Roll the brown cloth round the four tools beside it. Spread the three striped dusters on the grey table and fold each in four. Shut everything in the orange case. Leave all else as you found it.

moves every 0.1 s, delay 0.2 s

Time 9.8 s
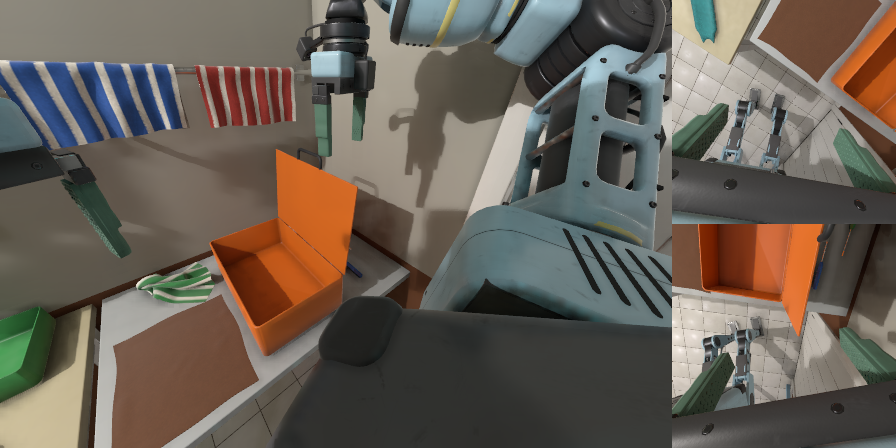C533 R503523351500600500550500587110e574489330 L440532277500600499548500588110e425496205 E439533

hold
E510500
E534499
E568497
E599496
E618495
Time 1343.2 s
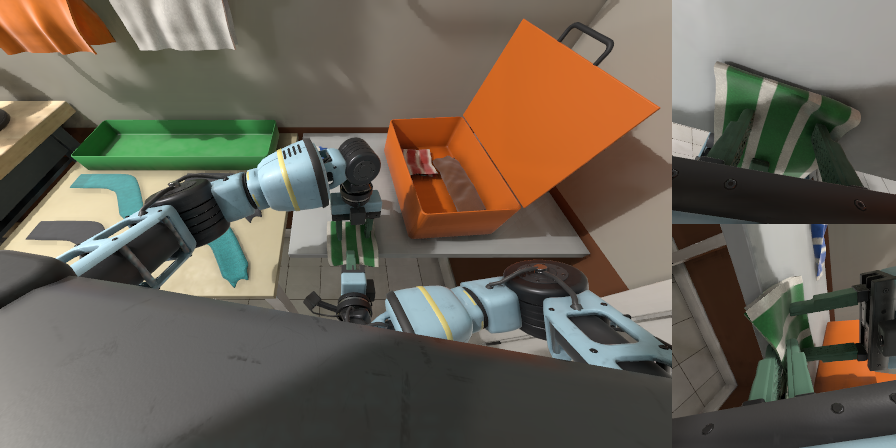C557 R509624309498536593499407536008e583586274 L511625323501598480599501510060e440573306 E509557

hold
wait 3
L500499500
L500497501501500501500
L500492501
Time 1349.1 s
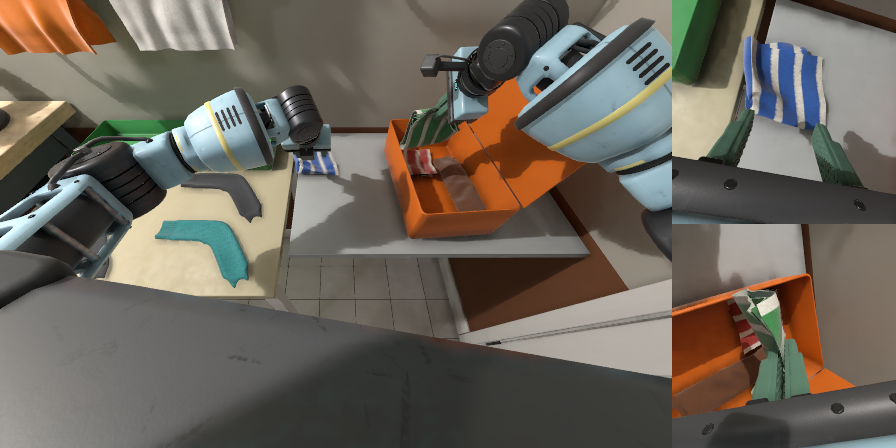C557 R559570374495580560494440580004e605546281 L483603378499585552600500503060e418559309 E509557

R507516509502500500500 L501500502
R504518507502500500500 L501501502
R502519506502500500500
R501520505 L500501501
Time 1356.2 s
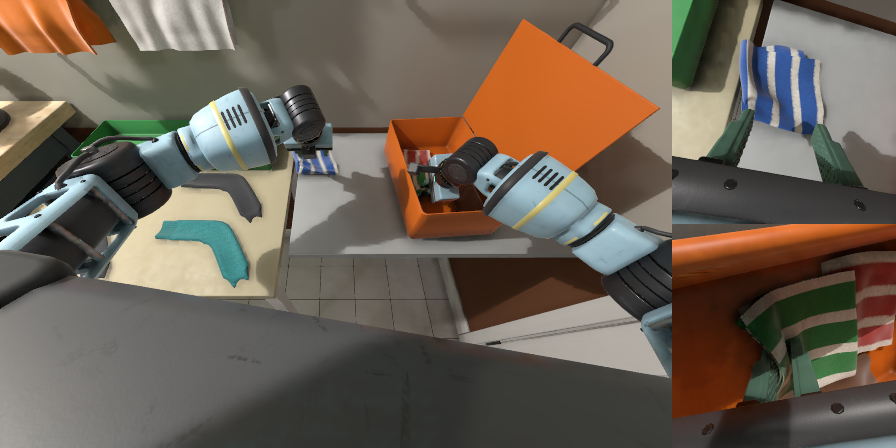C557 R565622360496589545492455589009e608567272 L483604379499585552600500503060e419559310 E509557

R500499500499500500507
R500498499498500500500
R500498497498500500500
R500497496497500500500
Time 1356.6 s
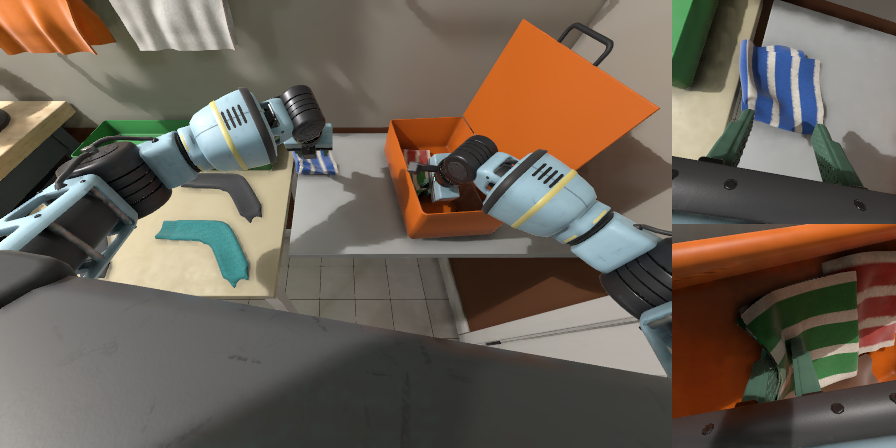C557 R565621360496590543492457590016e608566273 L483604379499585552600500503060e419559310 E509557

R501496494496500500500
R501495494496500500500
R500495494496500500503
R500494495497500500500
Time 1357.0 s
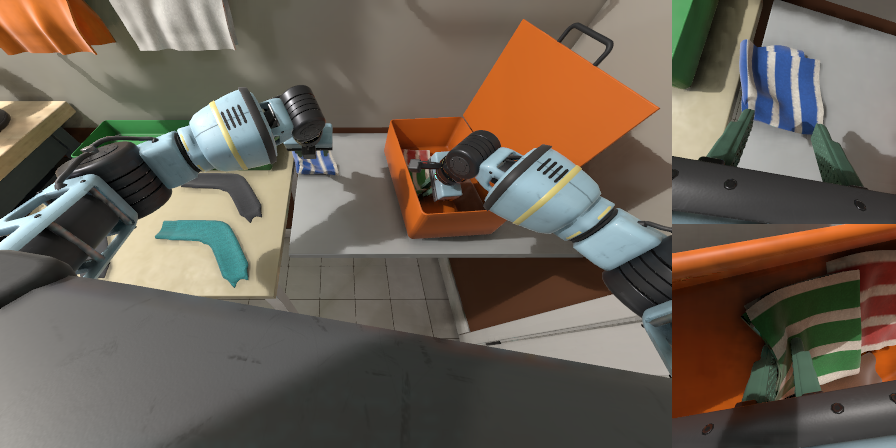C557 R565620358496592538492462592016e608565273 L483604379499585552600500503060e420559310 E509557

R500492496497500500500
R500492496
R500491496498500499500
R500490496498500499500
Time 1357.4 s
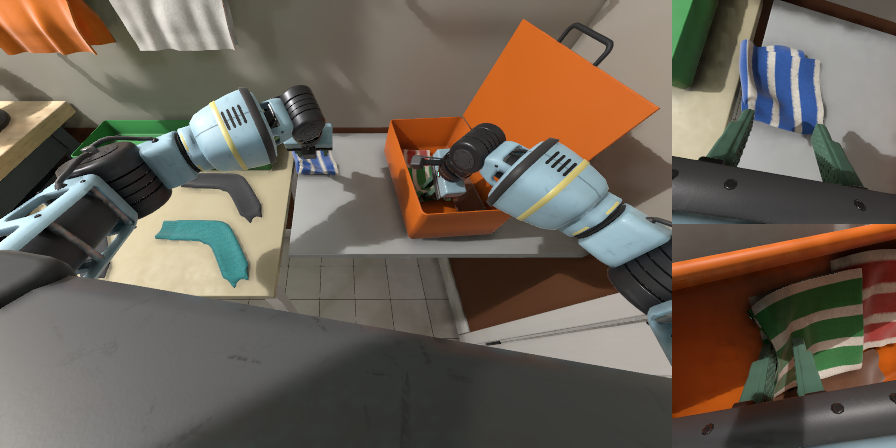C557 R565617356496594534492465593019e609564273 L483604379499585552600500503060e419559310 E509557

R499488497498500500503
R499485497
R500482499
R500482499
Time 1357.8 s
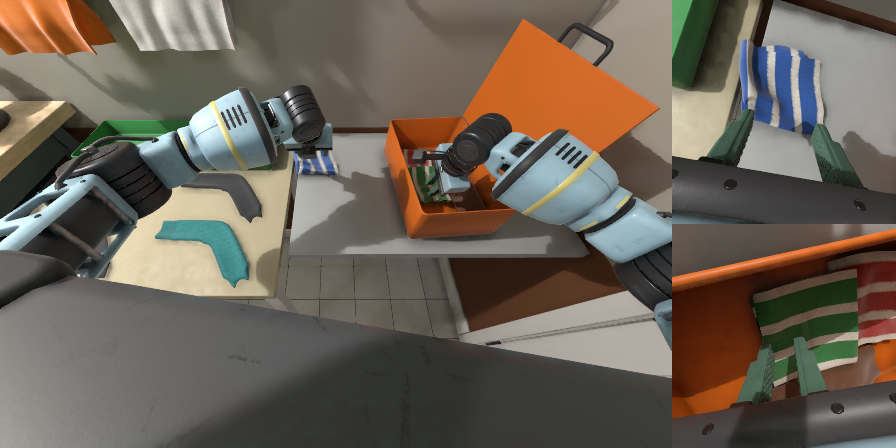C557 R565611354497595532492468594022e610561274 L483604379499585552600500503060e420559310 E509557

R499482499500500500503e503489501
R498479498501500500500
R497476497502500500500
R497475496502500500500
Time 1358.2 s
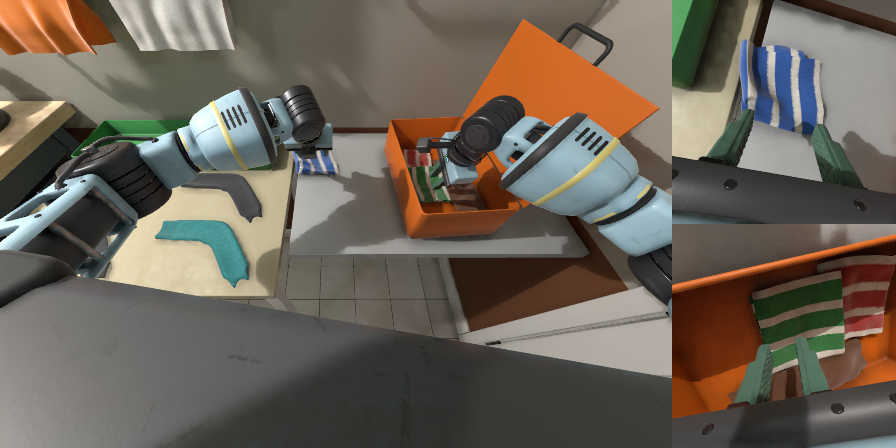C557 R564603354497594533492467594025e611557274 L483604379499585552600500503060e420559310 E509557

R497473497502500500504
R496473497503500501500
R496473496503501501500
R497479497502501500500
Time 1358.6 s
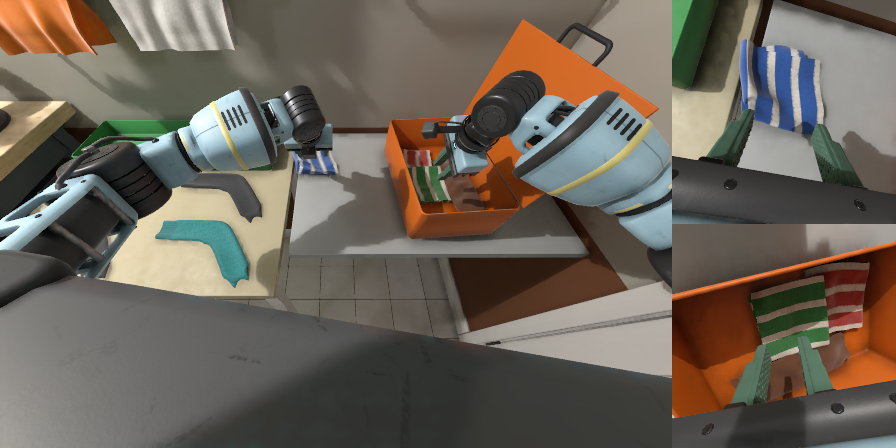C557 R563592352497593536492464593029e613553274 L483604379499585552600500503060e420559310 E509557

R499485498502500500500
R499492499
R500497500500500500500
R500500500
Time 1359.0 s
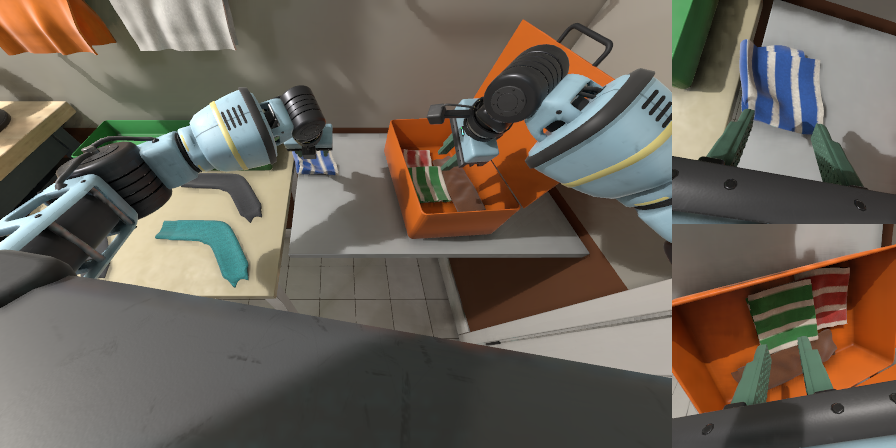C557 R562585351497592539492461592029e614551274 L483604379499585552600500503060e420559310 E509557

hold
hold
R499499497501500500503 L500503504
R499497494502500500507 L501507508500501500497
R498494491503501500500 L501511512
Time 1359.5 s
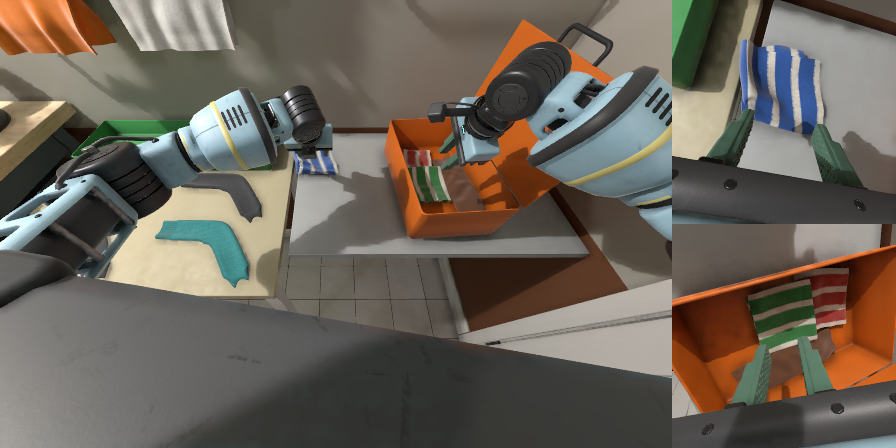C557 R562585351497592539492461592029e614551274 L483604380499585552600500503060e420559310 E509557

R497492488503501500504 L501513515500500500497
R497491486504501500500 L501515517
R497491486504501500504 L501515517
R497492487504501501500 L501515516
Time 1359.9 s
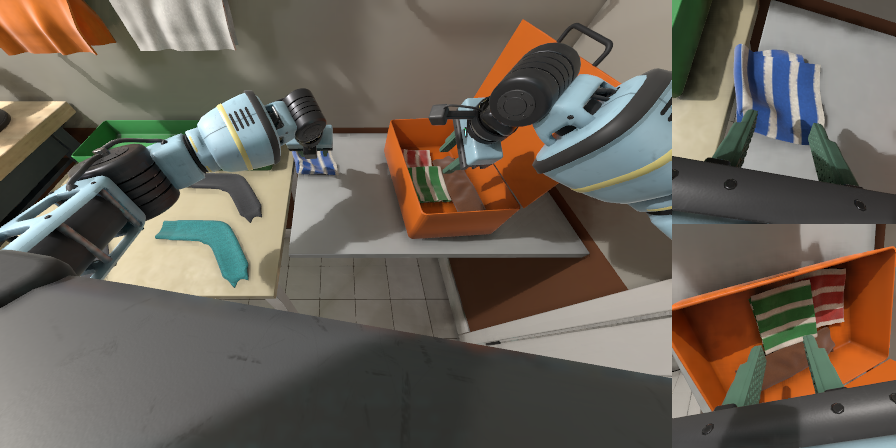C557 R561582347497590543493457590040e617551271 L484609385499585552600500502055e425561310 E509557

R497493488503500501500e507496494 L501514514
R498496490503500500500 L501512510500501500500
R498497491502501500503 L501511507500501500497
R498498492501501500500 L501511504
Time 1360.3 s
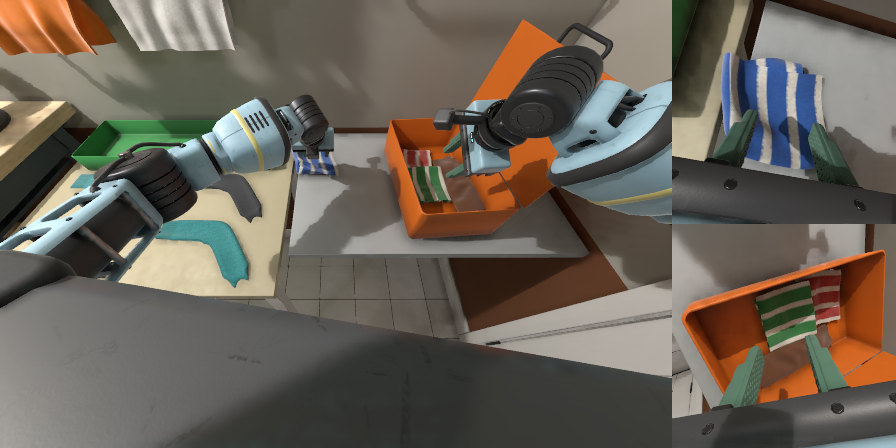C557 R560579341497588548494452588044e620550268 L484615392499585552600500502055e430562310 E509557

R499498493502500500500 L500511503
R499499492502500500500 L500511503
R499499492502500500503 L501511503
R499498494 L501509503
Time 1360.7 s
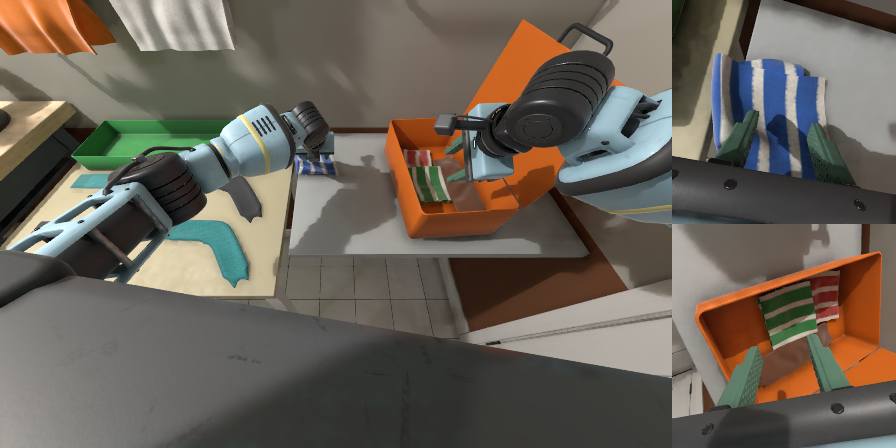C557 R559578337497586551495449586047e621550267 L484620394499585552600500501052e433564310 E509557

R499499496501500500500 L500506502
hold
hold
hold
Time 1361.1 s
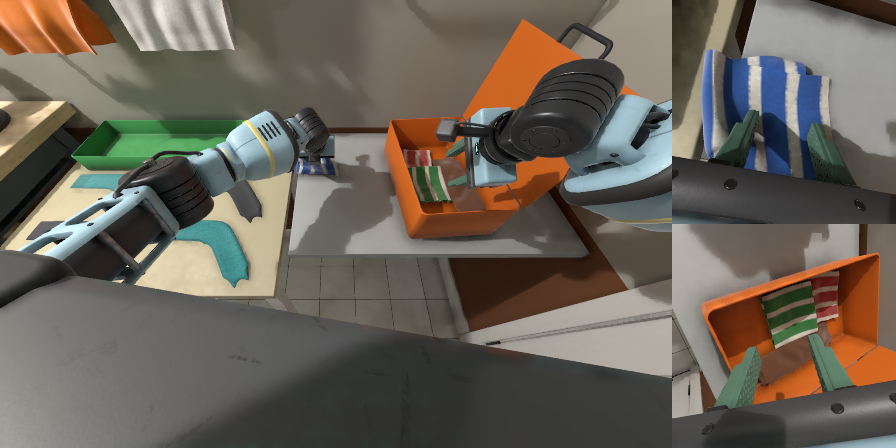C557 R559578335497585552495448585050e622550266 L484624395499585552600500501052e435565309 E509557

L500500501
L500501501
L500502501
hold
L500501501
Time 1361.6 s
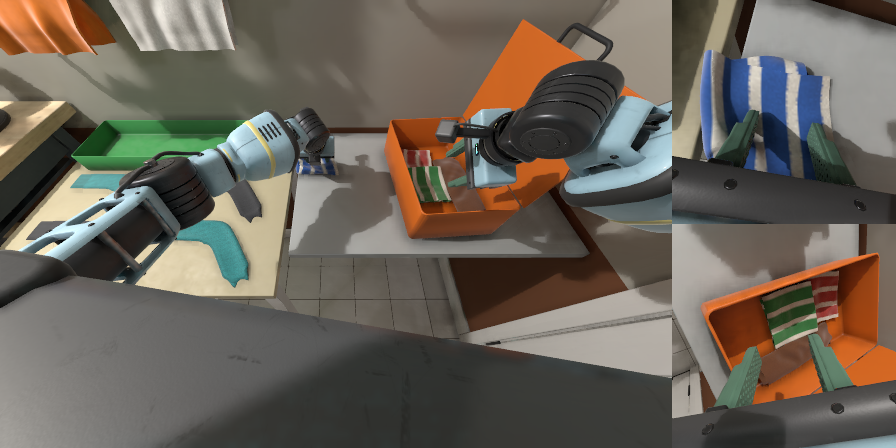C557 R559578335497585552495448585050e622550266 L485624395499585552600500501052e435565309 E509557

L501502501
L501502501
L500502501
L499502501
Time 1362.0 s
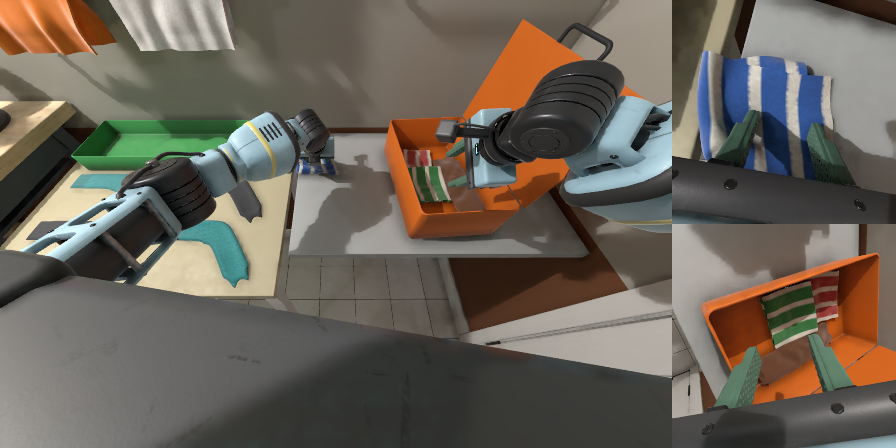C557 R559578335497585552495448585050e622550266 L485624395499585552600500501051e436565309 E509557

hold
R500500500 L500502499
L501502498
L502503494498500501500
L503504490496501501500
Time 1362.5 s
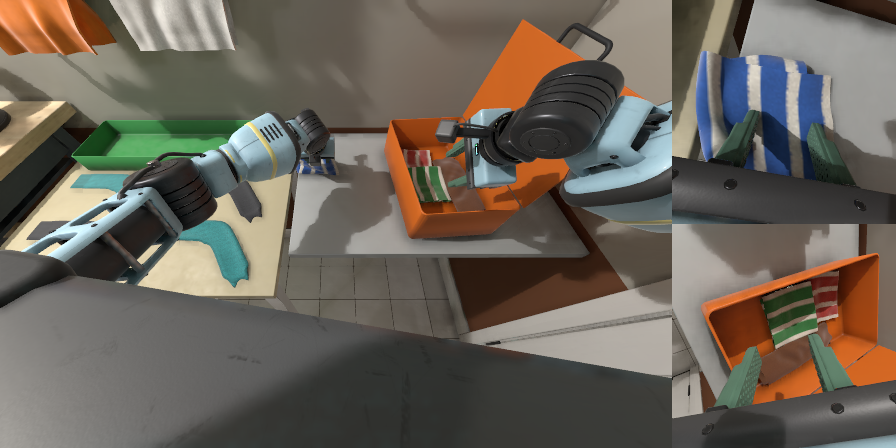C557 R559578335497585552495448585050e622550266 L485625395499585552600500501051e436566309 E509557

L505505487495501501500
L505507486495501501500
L505508485495501501500
L505509484494501501500
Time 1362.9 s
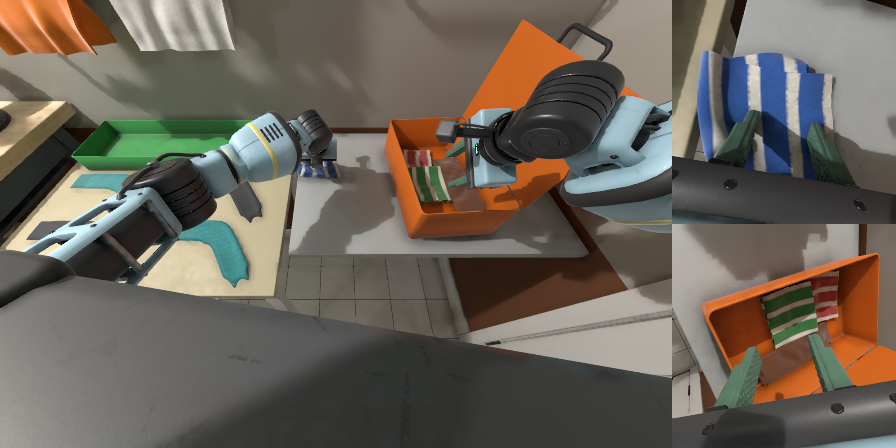C557 R559578335497585552495448585050e622550266 L487625391500588548600500500051e436566309 E509557

L505509483494501501500
L505510483494501502500
L505510483493501502500
L506511482493501502500
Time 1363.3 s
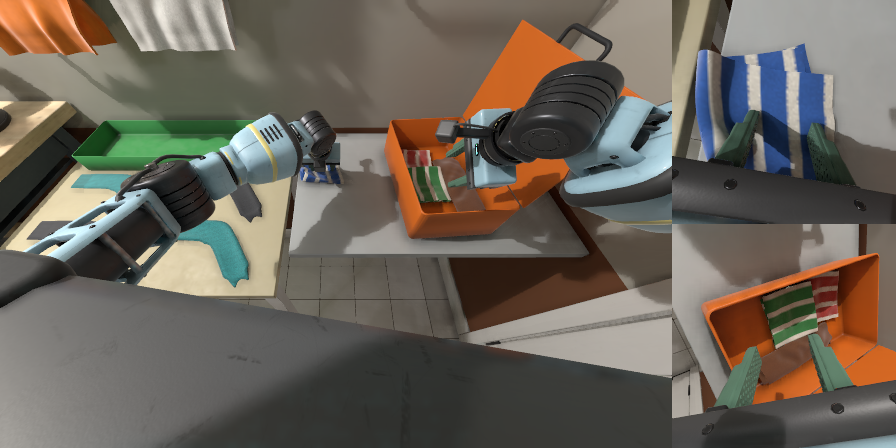C557 R559578335497585552495448585050e622550266 L489625385500590543600500499051e435566309 E509557

L506511482493502502500
L506511481493503502500
L506510481492504503500
L506510481492506503500
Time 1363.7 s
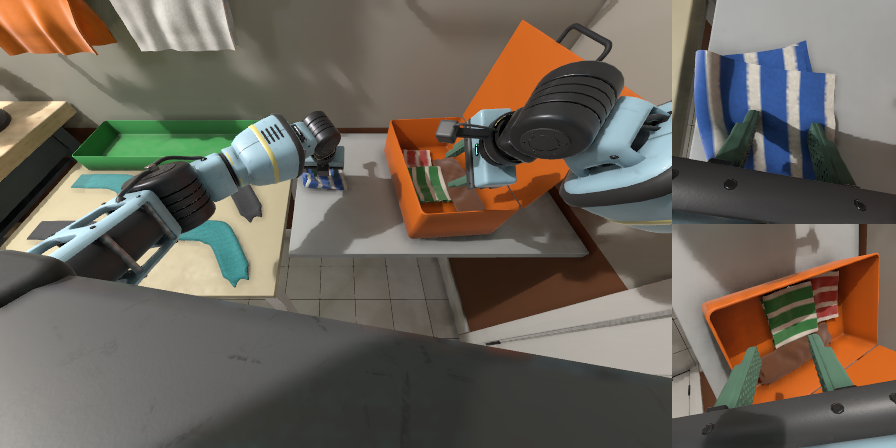C557 R559578335497585552495448585050e622550266 L492625379501593536600500497051e435567309 E509557

L507510482492507503500
L507509482492507504500
L508509482492506504500
L507508482492506503500
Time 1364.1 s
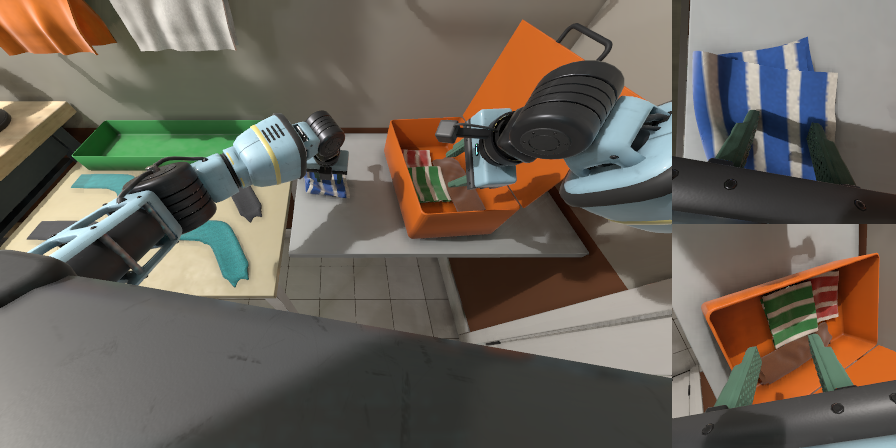C557 R559578335497585552495448585050e622550266 L495625372501596527599502488051e436567309 E509557

L507508482492507503500
L507507482493507503500
L507506483493507503500
L507505484493507503500
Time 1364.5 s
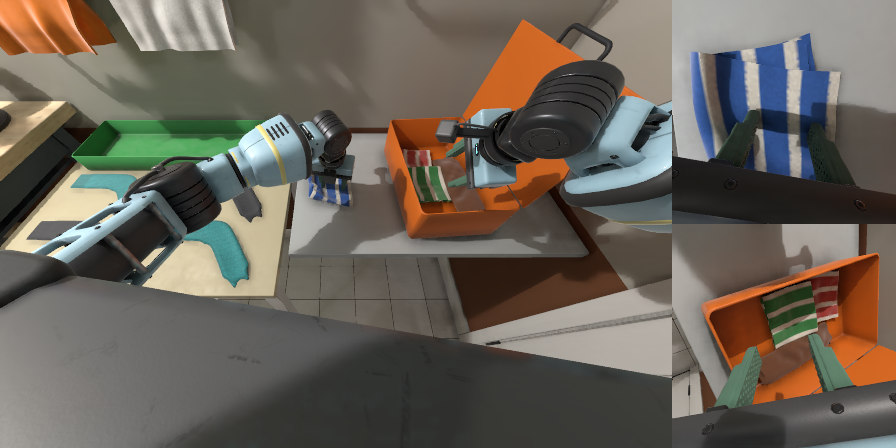C557 R559578335497585552495448585050e622550266 L499625365502598517598502479051e438567309 E509557

L506505485494509503500
L505504487496510503500
L505504488496512502500
L505504489496513502500
